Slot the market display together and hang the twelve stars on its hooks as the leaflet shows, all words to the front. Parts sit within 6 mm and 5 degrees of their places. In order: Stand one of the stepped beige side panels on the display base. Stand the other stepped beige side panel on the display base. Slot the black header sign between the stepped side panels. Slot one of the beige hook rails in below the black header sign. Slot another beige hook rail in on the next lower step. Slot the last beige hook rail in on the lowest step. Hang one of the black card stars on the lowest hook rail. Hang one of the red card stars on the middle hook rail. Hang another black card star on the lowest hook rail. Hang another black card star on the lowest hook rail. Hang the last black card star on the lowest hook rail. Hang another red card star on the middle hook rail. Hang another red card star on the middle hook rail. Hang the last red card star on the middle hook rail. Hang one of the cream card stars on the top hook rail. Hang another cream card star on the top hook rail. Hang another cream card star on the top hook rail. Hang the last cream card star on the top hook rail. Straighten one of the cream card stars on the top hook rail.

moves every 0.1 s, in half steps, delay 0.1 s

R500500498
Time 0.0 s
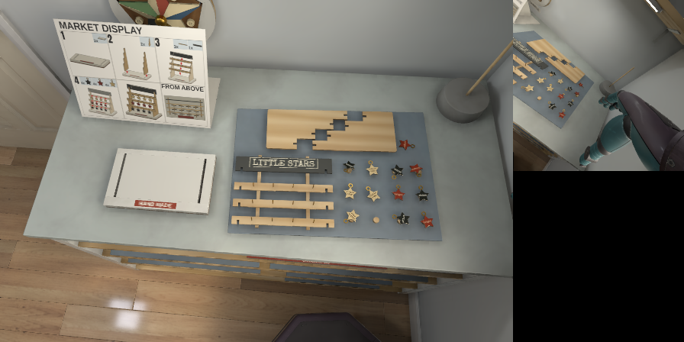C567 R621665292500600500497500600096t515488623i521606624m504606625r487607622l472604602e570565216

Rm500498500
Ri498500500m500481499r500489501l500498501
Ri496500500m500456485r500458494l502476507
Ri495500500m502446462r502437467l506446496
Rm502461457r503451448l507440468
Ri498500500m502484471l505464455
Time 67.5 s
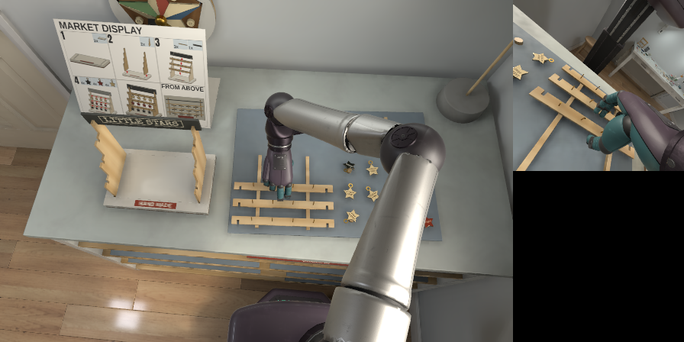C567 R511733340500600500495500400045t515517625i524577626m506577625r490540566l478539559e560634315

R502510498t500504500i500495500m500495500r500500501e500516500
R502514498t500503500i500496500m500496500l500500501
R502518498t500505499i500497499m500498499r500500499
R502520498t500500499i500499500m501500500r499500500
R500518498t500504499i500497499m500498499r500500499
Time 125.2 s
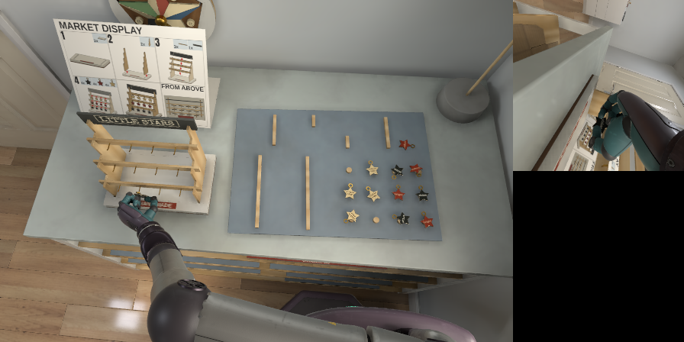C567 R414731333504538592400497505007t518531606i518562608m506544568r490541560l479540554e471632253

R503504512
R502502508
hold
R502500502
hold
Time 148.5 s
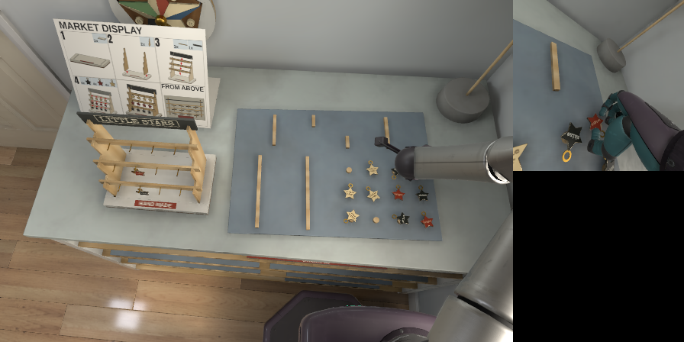C567 R608742352514598488571499571015t518526607i517568608m506544574r490540566l479539560e606613301

hold
hold
Rt500505500i501495500
hold
Ri501495500
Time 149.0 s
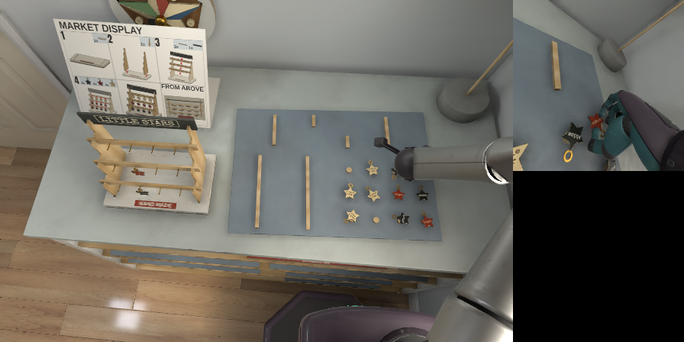C567 R608742352514598488571499571011t518529607i518565608m506544574r490540566l479539560e606613301

Rt500501500
Rt500499499i500498499m500500499l500500499
Rt500501498i500497498m500500497r500500497l500500497
R500498498t500502498
R500494498t500504498i500497499m500500497r500500497l501500497
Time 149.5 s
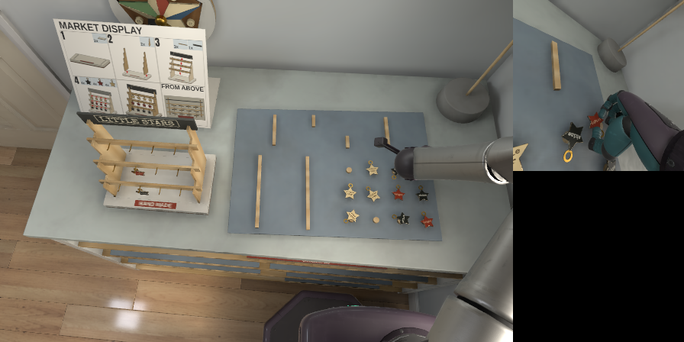C567 R608742352514598488571499571009t518529606i518562607m506544572r490540564l479539558e606613301

R500486498m500500497r500500497l501501497
R498474498t500503499i500496499m500500497
R489462498500496502500t500502499i500497499m500500497r500500497l500501498
R469452499504488507500t500501499m500500497r499501498
R440450499507476513500i500498500m500500499e507456478
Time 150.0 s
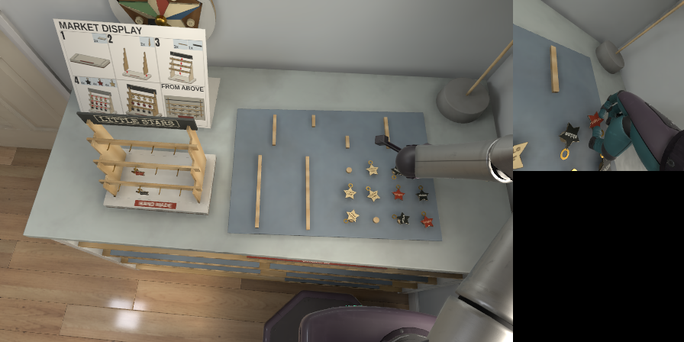C567 R608738352514598488570499571008t517530606i518562607m507544568r491540560l479540554e605610300

R405462499511464520500r500501500e515470476
R379480501514454526500m500500501r500501501l500500501e524492478
R365492502517448529500e534512478
R357500502520446532500
R357504502520446532500i500497498
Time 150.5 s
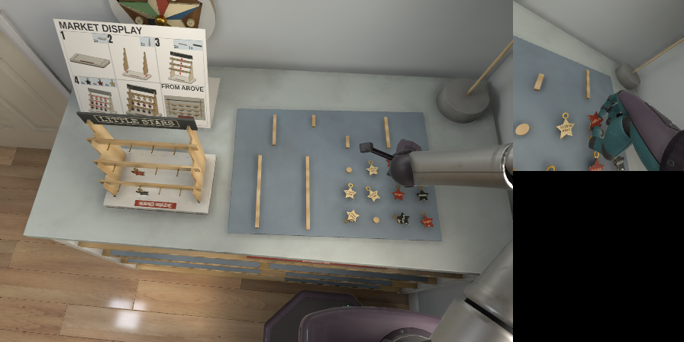C567 R586732353501600498548501588008t518530606i518563608m507544567r490541560l479540555e608605296

R363512503519448530500t500502499
R388524503516456525500t500503499i501495498m500500499r500500499l500500499
R418536500511468520500r500501498e533584490
R453540501507482513500m500501498l500501498
R479536499
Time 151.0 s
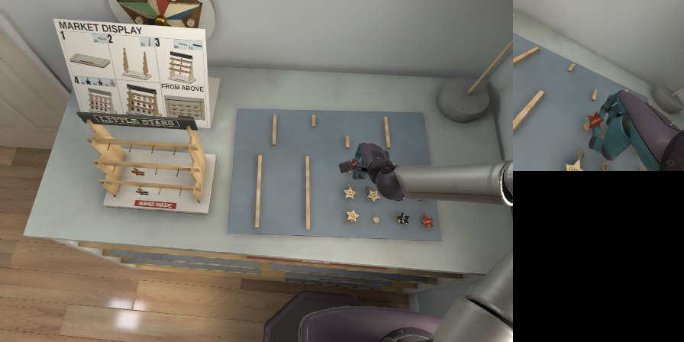C567 R562736354482598506518497598008t518530607i518562607m507544567r490542559l478540554e615616294

R494526499t500502498i500497499
R498518498i500498500l501500501
R500512498m500499501r500499501
Rm500499502
Rt500502499r500499501l500499501
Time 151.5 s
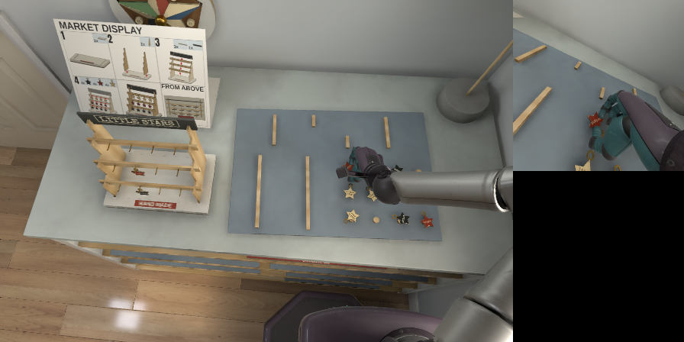C567 R560741354480598507516496599008t518531607i518562608m507544566r490542559l479541554e617624294

hold
hold
R502500498493498495500
R503502497486494491500
R504500499481492488500
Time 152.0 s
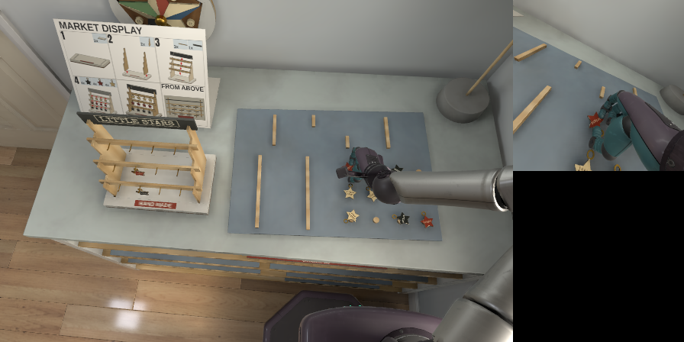C567 R561742353481598505516498599008t518530607i518562608m507544567r490541560l478540554e617624294

R504500499479492488500
R504502499486496491500
hold
R502502498
R502502498
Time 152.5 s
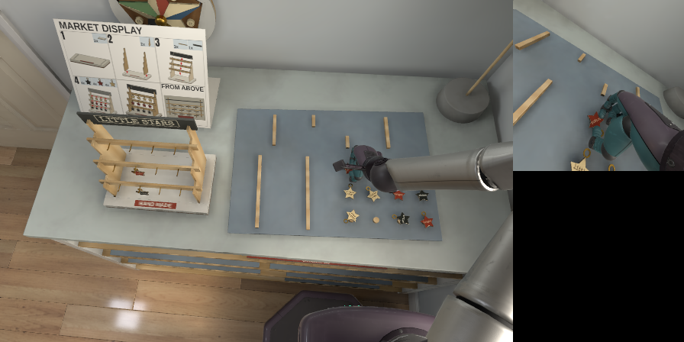C567 R561742353487599494512507599008t518530607i518562608m507544567r490541560l478540554e606615301

hold
Ri501496498
Rr500501500
Rt500503498i501495498m500500499r500501499l500501499
Rm500501498
Rr499501498l500501498
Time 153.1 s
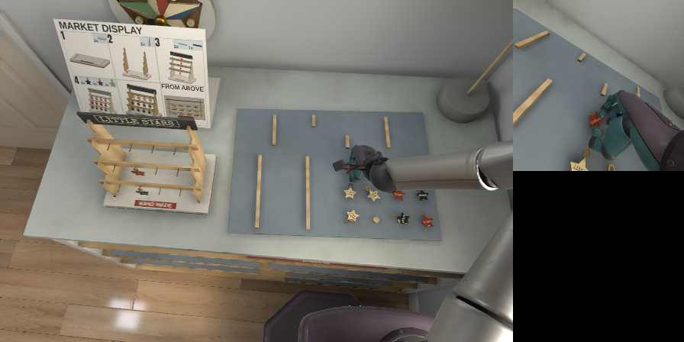C567 R561742353488599494512508599007t518530607i518562607m507544567r490542559l478541554e606615301

Rt500502499i500498499r500500499l501500500
Rt499500500i500499500m500499501r500500501l500499501
Rt500498500i500502500
Rt500495501i500504500r500500501
Rm500500501
R500500498500500500500t500498500i500503500m500500501
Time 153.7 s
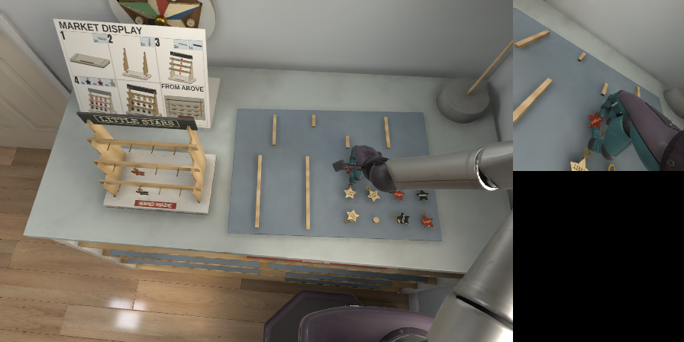C567 R562742353488599494512508599012t518527607i518565607m507544567r490542559l478540554e606615301

Rt499500499i499502500m500500504r500499503l501499502
Rm500500505r500498503l501499504
R500496498m500500505r500498503
R502494498m500500503r500499503l500500503
R502488498m500500502
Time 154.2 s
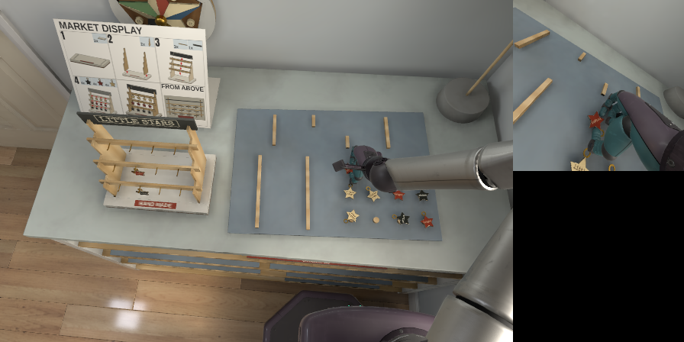C567 R562742353488599494512508599014t517526606i517568608m507543573r490540563l479539558e606615301

R502482498r500500502
R500478498
R500480498
R500486498r500501501
R500492498
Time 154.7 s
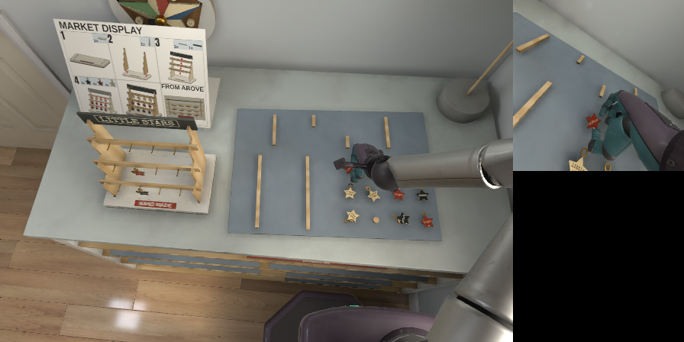C567 R562739353488599494512508599014t517526606i517568608m507543574r490540565l478539559e605612301

hold
hold
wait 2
Rt500498504i499504506
Rt501488514i498515515
Rt500474517i498529516
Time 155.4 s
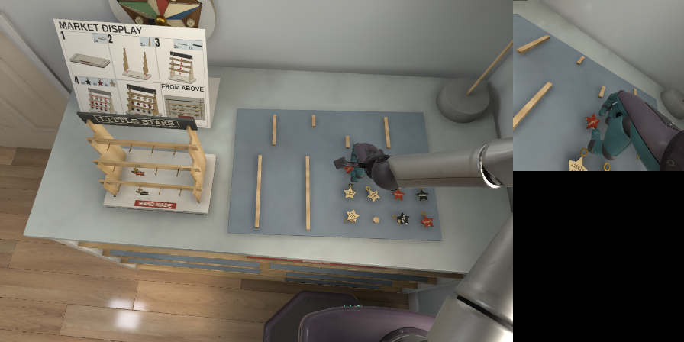C567 R562739353488599494512508599018t517525609i516571612m507543574r490540566l478539559e605611301

Rt500468511i499531508
Rt499476503
Rt498488499
Rt498495499
hold
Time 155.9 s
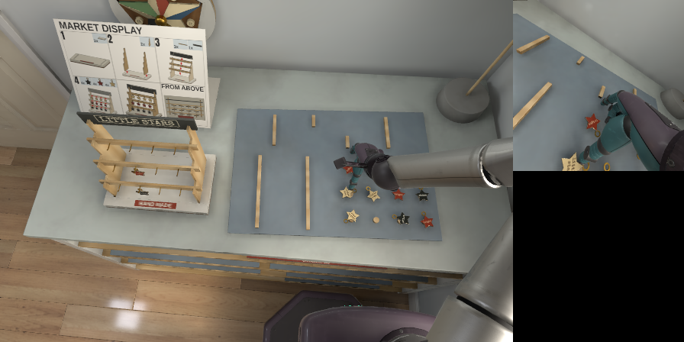C567 R562739353488599494512508599070t516489624i515605624m507544574r490540566l478539559e605611301

hold
hold
R503496495500504500500t500504501i501496501
R506494490502510500500t500513502i501483502
R510490481504520501500t500513501i500484501
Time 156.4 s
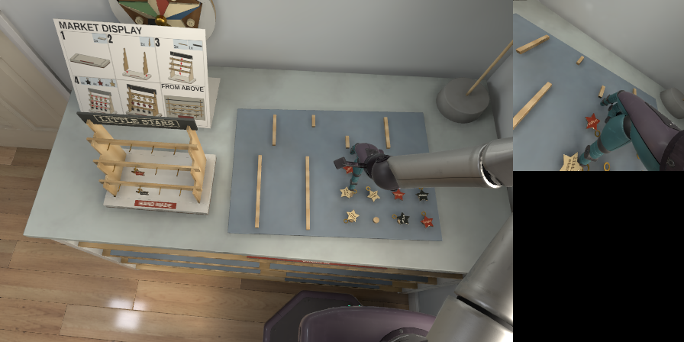C567 R562738353488599494513508599068t515490623i515602625m507544574r490540566l478539559e605611301

R514486472506528501500t500511500i500487500e530508481
R520480463509540502500t500506500i500489500
R525476455511552502500i500488500
R531472448513564503500t500503498i500488500
R536468442515572503500t500509500i500488500
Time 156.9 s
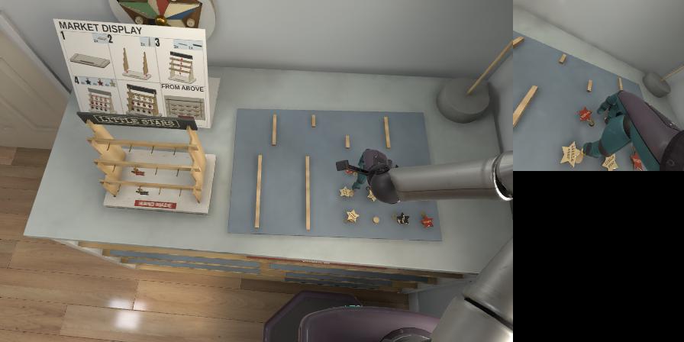C567 R566735347486599503538503593042t515504625i515578625m507544574r490540566l478539559e611612297

R538466444517578502500t500511500i500495500e529524481
R540468450517580502500t500511500i500495500e522530487
R540470460517582502500t500510500e519534492
R540474470517582502500t500511500e508534500
R543476482515584501500t500502499i500496499e507534503
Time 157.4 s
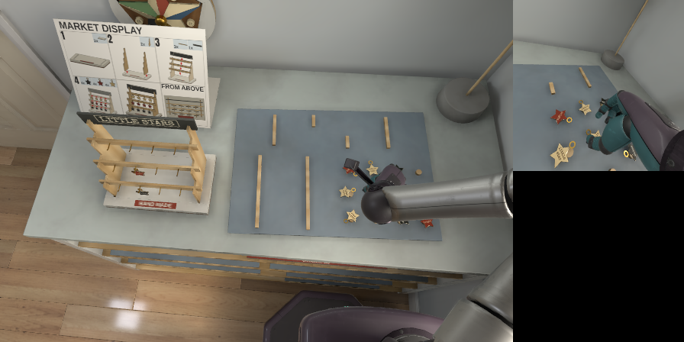C567 R574729338490597521581496559021t515519625i515568626m507543574r490540566l478539559e616616293

R544480494515584503500t500505499i501492498m500500497r500500497l501500498e505538503
R543482511517582502500t500501500i500499500m499500500r499500500l501500500e501540506
R544484523517582502500t500506500i500497500m500500499r500500499l500500499e498538509
R546486539516582500500t500506499i500497499m500500497r500500497l500501498e491542514
R546490549517582502500t499501500i499503500m500500502r500500501l500500501
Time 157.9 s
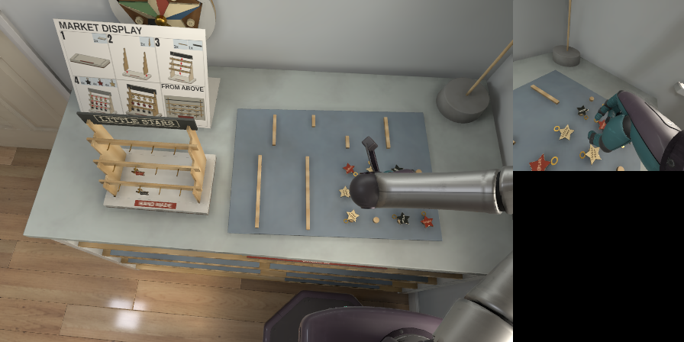C567 R583724340505594534600494504012t516526624i516563625m506543572r490540565l479539558e617624293

R548500557517582502500m500500502
R546510557515578503500r500500502
R535534545513564501500m500500501r500500501
R526554531509544502500
R514558515506524501500e484556510
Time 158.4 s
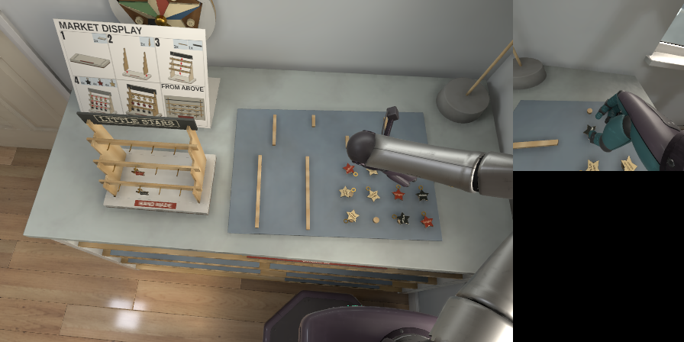C567 R593727351522590536588498452014t515526624i515566625m506543574r490540566l479539559e614633297

R507548505
R502530500
R500518498
R500508500500500500500
hold
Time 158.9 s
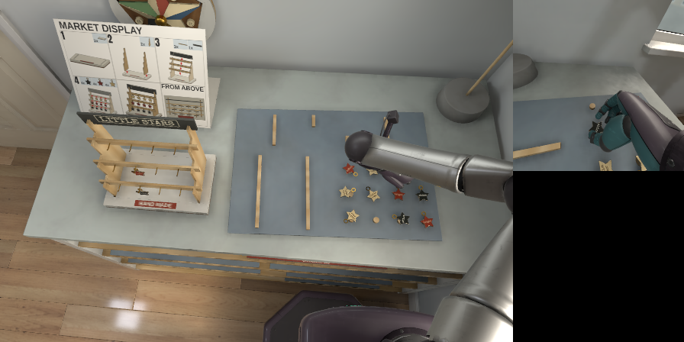C567 R594735352525590536584499445014t515526624i515567625m506543574r490540566l479539559e611641299

hold
R500498498
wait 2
R501510496t500498500i500503500
R501520496
R501524496
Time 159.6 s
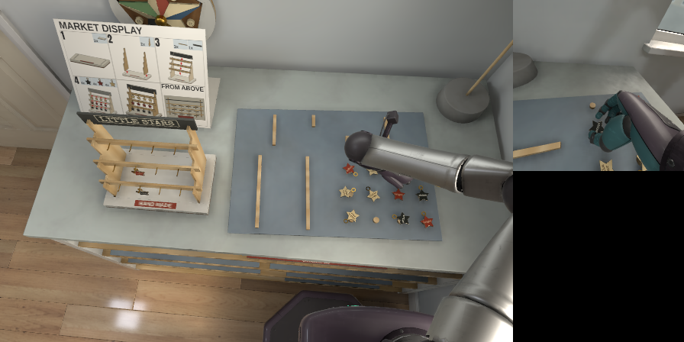C567 R594736352525590536584499445015t515525624i515568625m506543574r490540566l479539559e611642299

R500518498
hold
hold
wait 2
Rt501505500i500497500
hold
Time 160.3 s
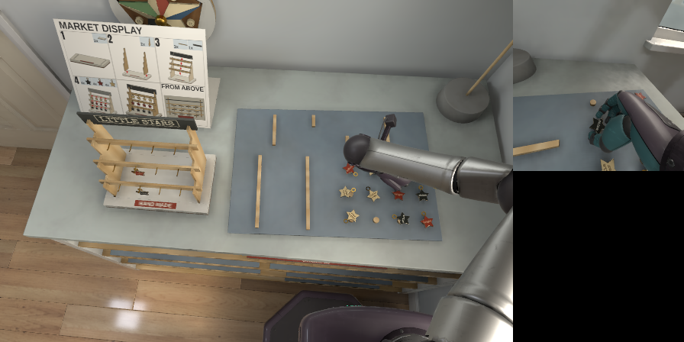C567 R594739352525590536584499445017t515525624i515569625m506543574r490540566l479539559e610644299

Rt500505500i500497500
Rt500504500i500497500
Ri500497500
Rt500503500i500497500
Rt500500499i499500500
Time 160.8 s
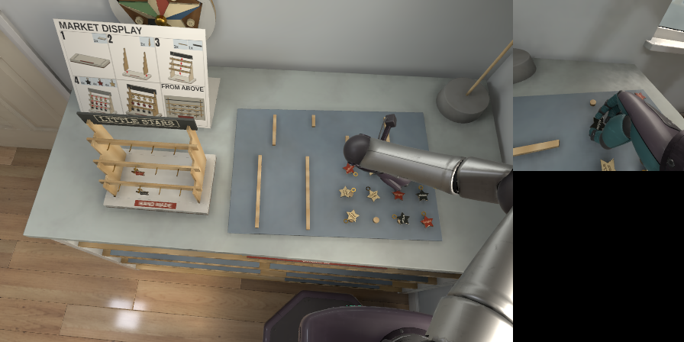C567 R594739352525590536584499445009t515531624i515566625m506543574r490540566l479539559e610644299

Rt500504499i500496499m500500498r500500498l500500499
R502498498t500505499i501495499m500500497r500500497l501500497
R502492498m500500497r500500497
R499482496t500505499m500500497r500500497l501500497
R499466496i500495499m500500497r500500497
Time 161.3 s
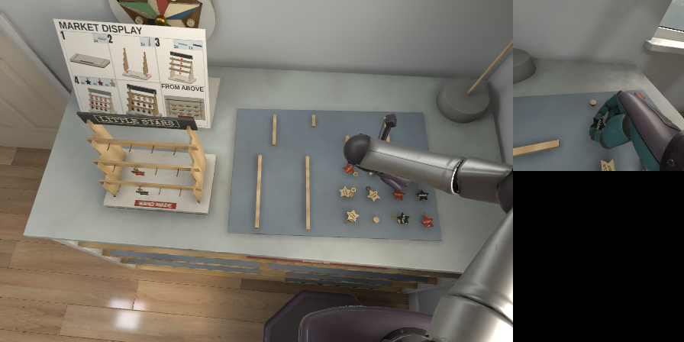C567 R594739352525590536584499445007t515532624i516564625m507543572r490540564l479539557e610644299

R489452488498490498500m500500497l500501498
R474444477493476495500m500500497r500501498
R454452459488456491500
R434468443481438488500e490460510
R419486434476424485500e480466519
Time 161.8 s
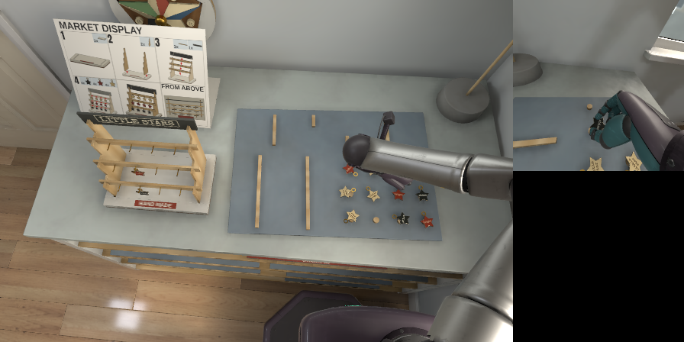C567 R591730349523591536589496455007t515532624i515564625m507544567r490541560l479540554e612636299

R411498432474418485500e465472526
R402504438474416483500e449482536
R391506447475418481500
R379506456476418477500
R367508467478418474500m500501499r500501499l500501499
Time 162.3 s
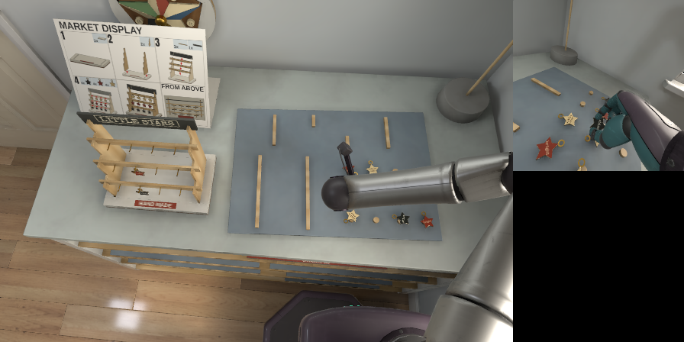C567 R572729336514594530598482511007t515532624i515564625m507544567r490541560l479540554e604631305

R355508478479418472500e372504560
R345508488481418470500e361506555
R338506492482420467500e346508546
R332506493484420467500e338504535
R331504489488422464500e335502523
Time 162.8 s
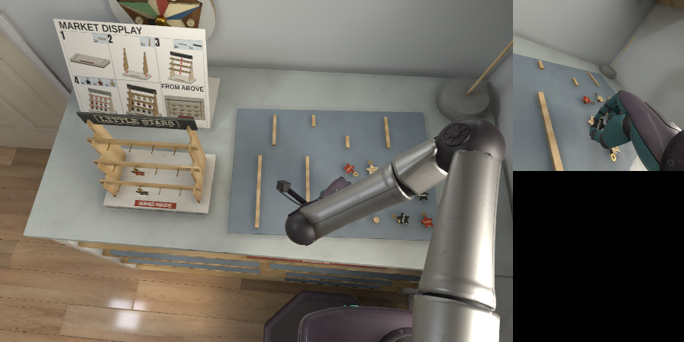C567 R543731332518595525570470565008t515532624i515564625m507545566r490542559l479541553e578631316

R332502483490422463500e338498510
R332500473493424461500e338500498
R332496467495424460500e341498485
R335494460497426460500e344492474
R338494455499428459500e352494464
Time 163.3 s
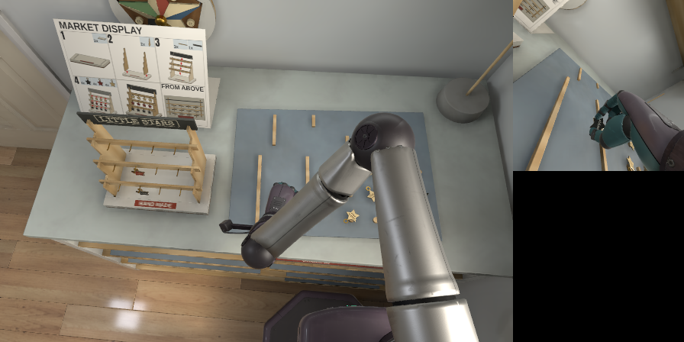C567 R509731329529591531516464592008t515532624i515564625m507545566r490542559l479541553e544631318

R337494453503430460500e358494455
R338492455507430459500e365494447
R337492459509432461500e371492437
R337490468511434460500e385488436
R336494472512438462500e394496432
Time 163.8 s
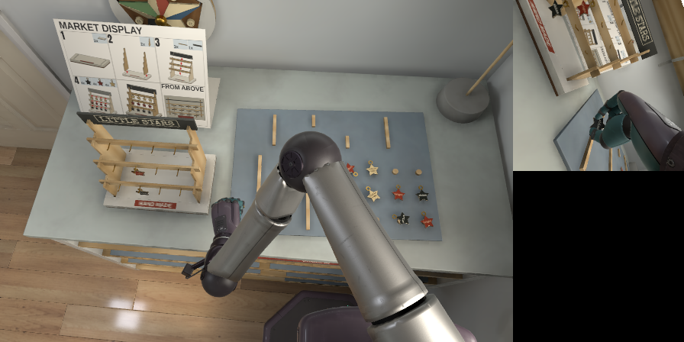C567 R475730321535580549460466585008t515532624i515564625m507545566r490542559l479541553e515630309

R335490480514440462500e409496435
R336492484516442463500
R336490490519442465500
R337492494519444467500
R338492498521444468500
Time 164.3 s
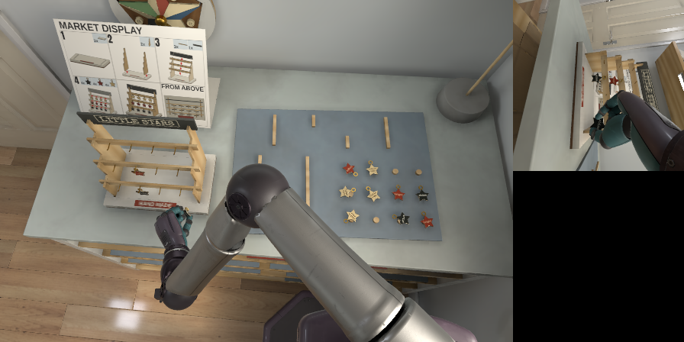C567 R441728317530565570421476556008t515532624i515564625m507545566r490542559l479541553e496629295

R339492504521444468500
R340494510521444468500
R362498523518452471500e470540458
R397506542514462478500
R440512553508476488500
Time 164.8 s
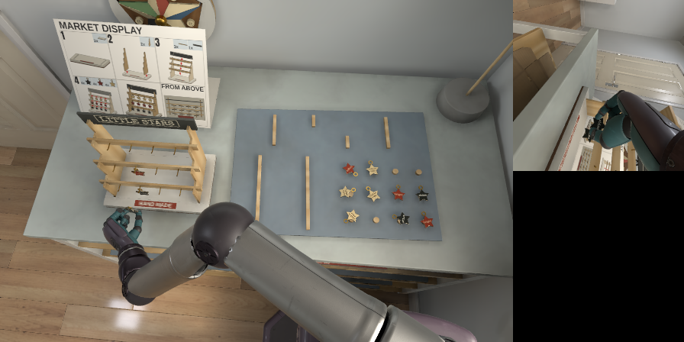C567 R407727319513548587402491519008t515532624i515564625m507545566r490542559l479541553e484634281

R473512551503486495500
R494512538
R504508526
hold
hold
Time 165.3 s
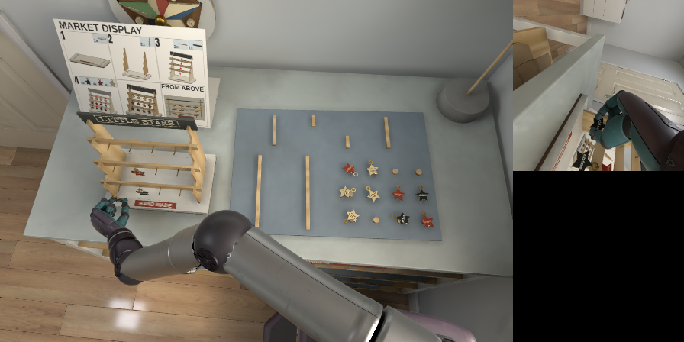C567 R399729328506544590400497508008t515532624i515564625m507545566r490542559l479541553e484639281

hold
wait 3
R504496499
hold
hold
hold
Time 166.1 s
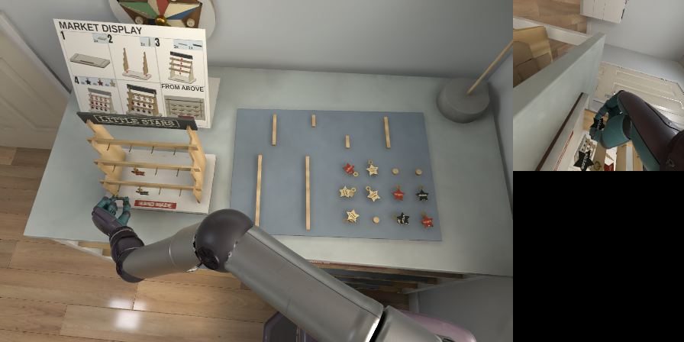C567 R399729329506544590400496508008t515532624i515564625m507545566r490542559l479541553e485640281

R507498505502500500500
R509500512504500499500
R511502520
R509504521
R507504521
R504504518
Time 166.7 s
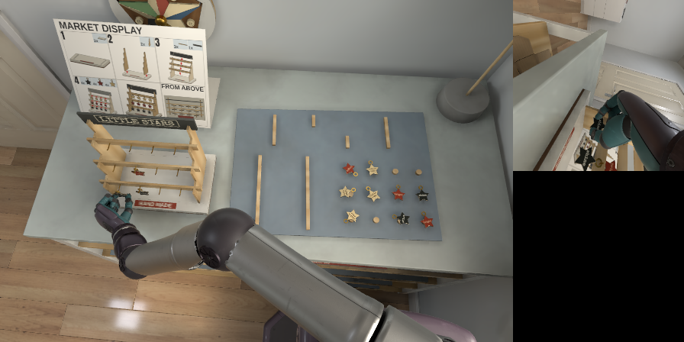C567 R400730331506543590400497508008t515532624i515564625m507545566r490542559l479541553e485640282

R503504514
hold
hold
hold
hold
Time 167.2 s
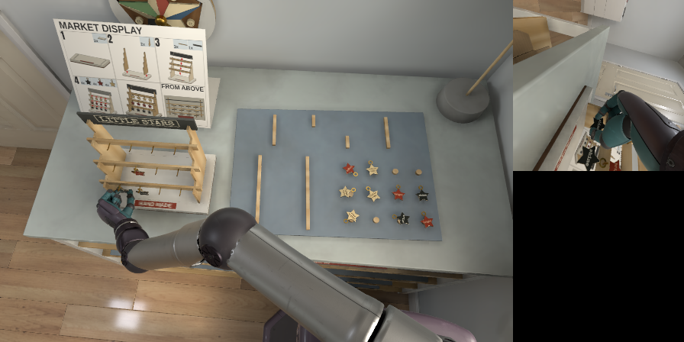C567 R401731334506543590400497508008t515532624i515564625m507545566r490542559l479541553e486642282

R502500500502500500500
R502502500502500498500
hold
R502502498
hold
hold
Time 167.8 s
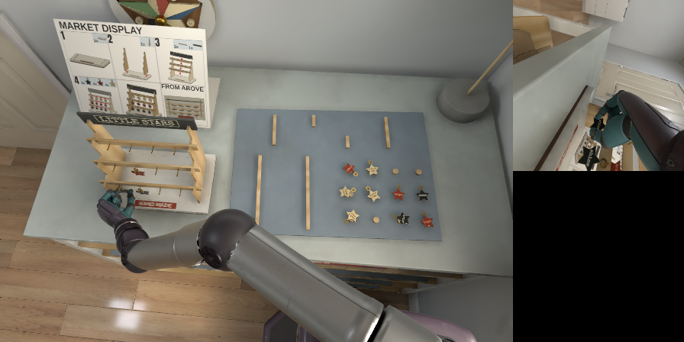C567 R401731335507542590400498508008t515532624i515564625m507545566r490542559l479541553e486642282

hold
R502500500t501504499i501496499
R502502498t500501500i500499500
R501502494t500499500i500501500
R500500484t500497500i500503500
R499492469
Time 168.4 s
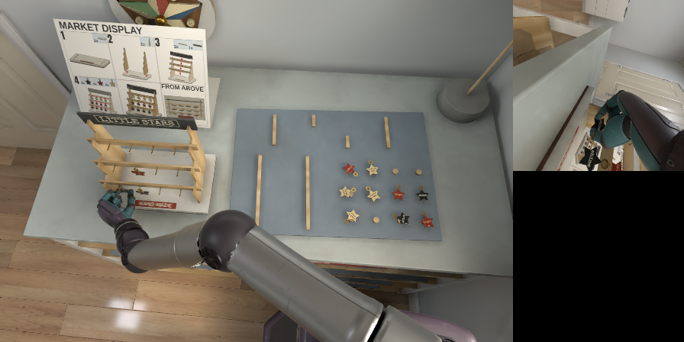C567 R400732334507542590400498508009t514531624i515565626m507545566r490542559l479541553e486643282

R503486452i500502500
R525478441495496497500t501498500i499500500m500500502r500500502l500500502
R556474438488492492500t501498500i500499500r500499505
R602472454480484484500i500499500m500498505l501498503
R641478472473478480500t500499500r500498503l501498503e578380583
